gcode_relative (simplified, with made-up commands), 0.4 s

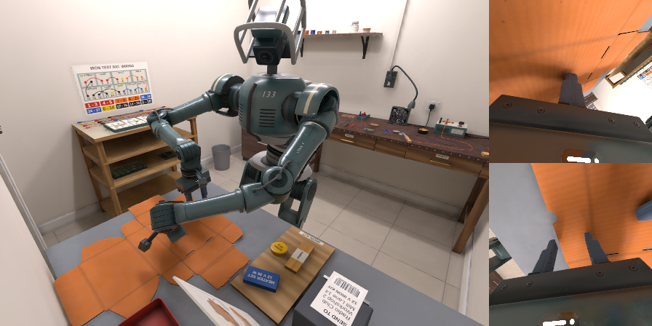R 379 -45 36, -8 0 -100, 100 1 -8, 50. L 498 -20 17, -39 -58 -72, 2 -78 62, 0. Base. Camera 788 576 551, -65 -62 -44, -69 73 0

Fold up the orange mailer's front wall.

T1 G91 G1 X-4.7 Y0.2 Z-0.4 A0.0 B-3.5 C-0.1 S49.8
